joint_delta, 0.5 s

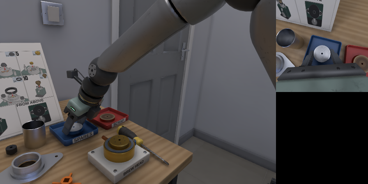R joints -27 27 -13 102 19 22 -19, 633 189 27, 47 17 -86, 34 -94 0, 56. Torso joints 362. Camera 134 433 323, 65 -70 -31, -72 -69 5

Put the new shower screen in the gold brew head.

R482412485514465573507494
